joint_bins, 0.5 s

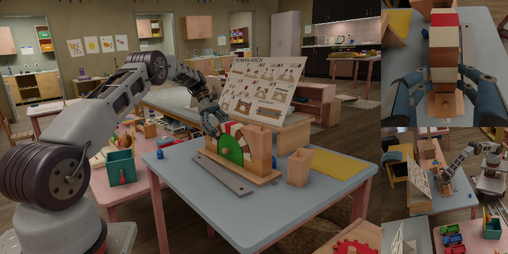R joints 23 62 49 149 -93 39, 869 -385 120, -54 -33 -78, -54 84 1, 42, tips 19 -29 146, 18 29 146, -18 29 146, -18 -29 146. Torso joints 332. Base. Camera -126 -319 472, 95 5 -31, 2 -100 -9

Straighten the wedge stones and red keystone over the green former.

129 127 132 128 130 129 55 128 128 128 128 128 128 128 128 128 128 128 128 128 128 128 128
